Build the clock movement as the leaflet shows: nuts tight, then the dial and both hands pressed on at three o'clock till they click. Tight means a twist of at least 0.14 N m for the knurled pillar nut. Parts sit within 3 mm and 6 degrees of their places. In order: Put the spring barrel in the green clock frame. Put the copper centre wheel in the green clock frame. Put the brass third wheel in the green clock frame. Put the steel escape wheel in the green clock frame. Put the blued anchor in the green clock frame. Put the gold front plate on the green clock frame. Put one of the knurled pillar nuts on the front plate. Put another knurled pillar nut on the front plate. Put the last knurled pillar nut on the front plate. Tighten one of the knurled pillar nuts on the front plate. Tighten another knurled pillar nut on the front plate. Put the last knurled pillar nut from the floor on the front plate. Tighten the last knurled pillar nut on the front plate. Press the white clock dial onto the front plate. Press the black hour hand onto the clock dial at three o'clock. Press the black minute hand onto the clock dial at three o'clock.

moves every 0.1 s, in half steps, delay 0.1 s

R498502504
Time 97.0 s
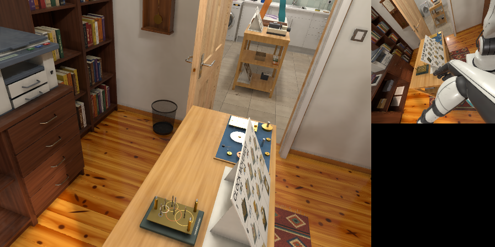C532 R563583274417554517540536584136t521485675i530648677m506649678r482650673l460647646e657525319

B501496500
B502485500
B504471500
B506458500
B508448500
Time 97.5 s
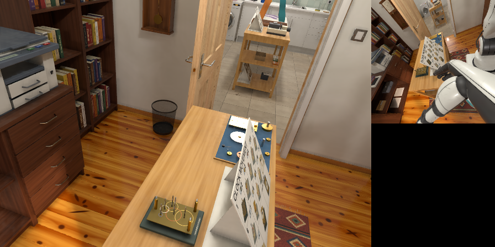C532 R566583282417554517541536584136t521484675i530648677m506649678r482650673l460647646e659525325

B509444499
B509443499
R497504500 B508445500
B507451500
B506461500
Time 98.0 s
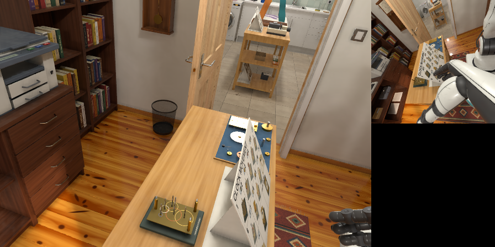C532 R576583312417554517540536584136t521484675i530648677m506649678r482650673l460647646e669525354

B504473500
B502487500
hold
hold
hold
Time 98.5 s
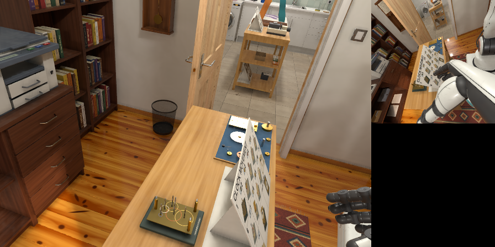C532 R580583321417554516540536584136t521484675i530648677m506649678r482650673l460647646e674525366

hold
hold
R498496504e498494504
R498482504e498480504
R500466503e498466504
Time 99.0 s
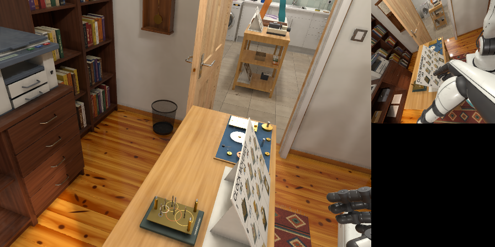C532 R580582321417554517540536584136t521484675i530648677m506649678r482650673l460647646e674525365

R500456503e498460504
R498454504e498460504
R498458504e498460504
R497462502e497460502
R497464502e497460502
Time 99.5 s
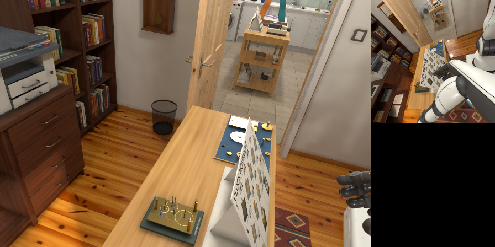C532 R580569321417554517540536584136t521484675i530648677m506649678r482650673l460647646e674514366

R498464504e497460502
R498466504e497458502
R498478504e497460502
R498494504
hold
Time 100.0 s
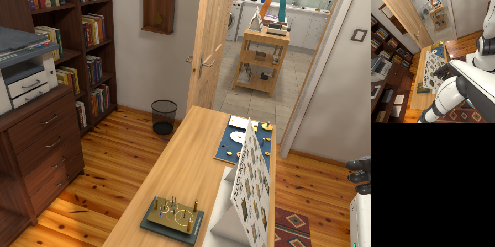C532 R580561321417554517541536584136t521484675i530648677m506649678r482650673l460647646e674503365

hold
hold
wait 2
Ri498500500m500488500r500497501
Ri496500500m500457491r500465500l501486506
Ri493500499m501425462r501423476l505444506
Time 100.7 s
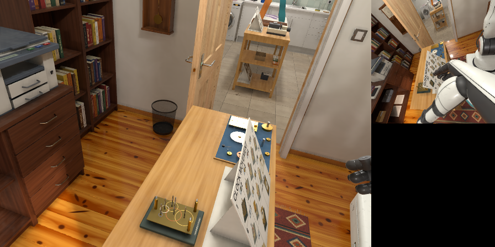C532 R580561320417554517541536584136t521484675i530649677m506647678r482649673l460647646e674503365

Ri494500499m503430441r503417439l510413476
Rm505459440r504447424l508427440
Rm503487470l505465437
Ri499500500m500497490l501496462
Rm500500495r500500495l501501491
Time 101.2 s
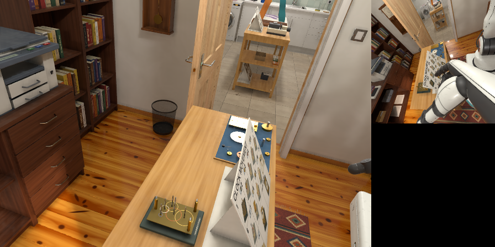C532 R580561320417554517541536584100t521484675i522648676m509562611r486557599l469553598e674503365

Rm500500494r500500498l501500497
Rl501500498
hold
Rl500501498
hold
hold
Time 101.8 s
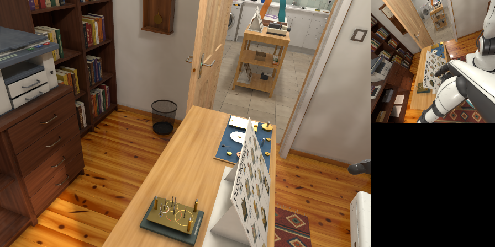C532 R580561320417554517541536584099t521484675i521648676m509562605r486557594l470555585e674503365

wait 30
R496512514503498490500t500503501i500490502
R493524523504496479500t500509501i500484502
R489536534505494471500t500511501i500483501
R491544543504492461500t500511500i500487500
R493548546503488456500t500512500i500488500
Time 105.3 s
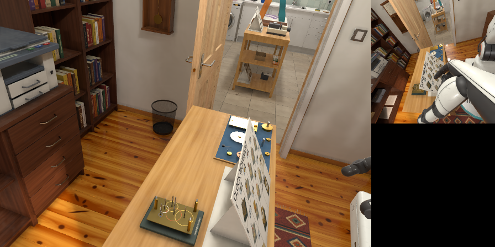C532 R579566325425564516543528586083t522493677i521633678m509562605r486557594l470555585e674503365

R497550548501486453500t500513500i500487500
R501548546498486456500t500513500i500487500
R502548544495486455500t500512500i500488500
R507546543491484456500t500512500i500488500
R510544541486484457500t500511500i500488500
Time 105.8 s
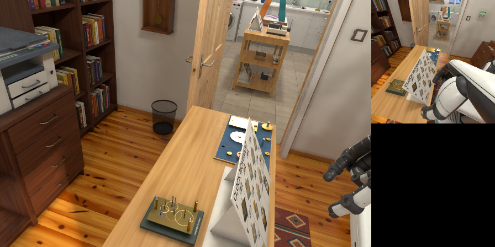C532 R581580336458590507539511591055t522511676i521613678m509562605r486557594l470555585e676502362

R512542537483482460500t500511500i500488500
R513540536483480463500t500510500i500495500
R515536534480480465500t500510500i500495500
R515534532474478467500t500510500
R514530530472476471500t500502499i500495499
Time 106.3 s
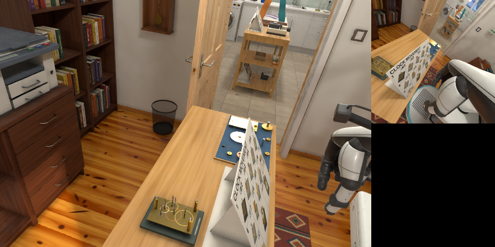C532 R587592344495599485527515595032t522528677i522600678m509562605r486557594l470555585e676502359

R512526528470476475500t501514497i502482496m500500497r500500497l500500497
R514522527467476481500t500503500i499500500m500500501r500500501l501500500
R512520528465474485500t500509499i500494499m500500499r500500499l501500499
R511516527464474490500t501519496i502485496m500500496r500501497l501501497
R510514528465474495500t499498501i499505501m500500501r500500501l500500501
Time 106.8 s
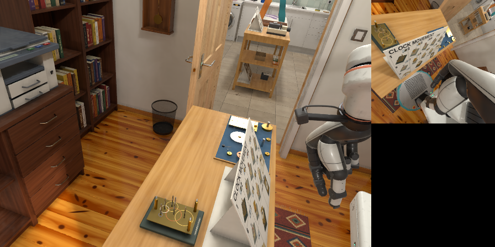C532 R593598349524587457510542590017t522538676i522592677m509562605r486557593l470555584e675502356

R507510531464474500500
R503508533464474506500t499486503m500500503r500500503l500500502
R503506536464474513500m500500501
R502504542465472517500
R501502546470474524500
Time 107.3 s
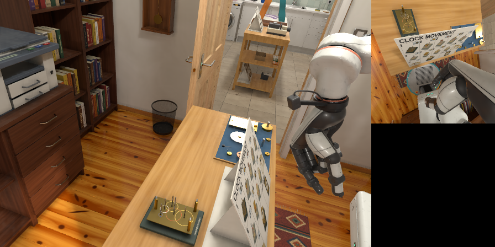C532 R595599356536568436487571569021t521536676i521596678m509562605r486557594l470556584e673502353

R500504548474476528500l500499500
R502504554478476533500
R501504558482478535500
R501506566487478538500
R505510570492480542500
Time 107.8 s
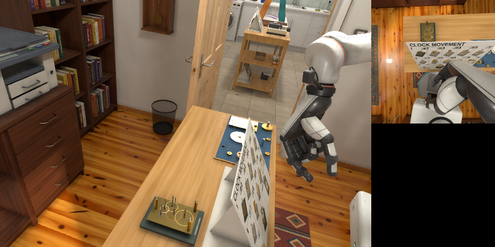C532 R596599369536561429452577542022t521536676i521597678m509562606r486557594l469555584e671502352

R507510573499482544500
R508510578505484545500
R512514585512486544500
R516516587517488543500
R521518588521490539500
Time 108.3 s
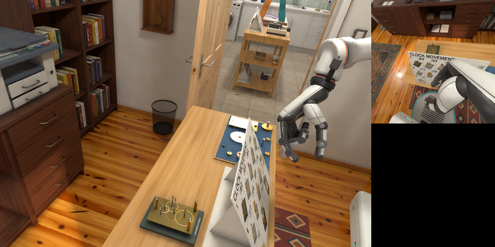C532 R597602390520573434418550530022t521536676i521597678m509562606r486557594l469555584e669502352

R526522594527492537500
R532524595532494533500
R536526594534498529500
R541528590537500524500
R545532585538500518500
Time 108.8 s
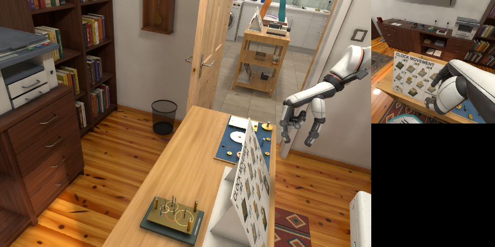C532 R604608416495590456406510531022t521536676i521597678m509562606r486557594l469555584e667502355

R548538577536502513500
R548544567532504508500
R535546544524502504500
R520542522514502499500
R509528508
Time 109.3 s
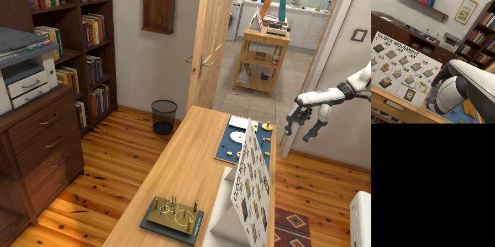C532 R616618437483597484406489532022t521536676i521597678m509562606r486557594l469555584e666502360

hold
R497504500502500499500
hold
hold
R496502501
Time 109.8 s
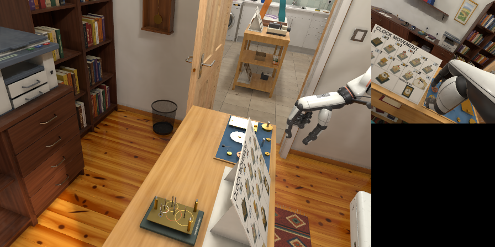C532 R618621438484598487406489533022t521536676i521597678m509562606r486557594l469555584e666502361

hold
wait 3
R496504501
R496506501
hold
hold
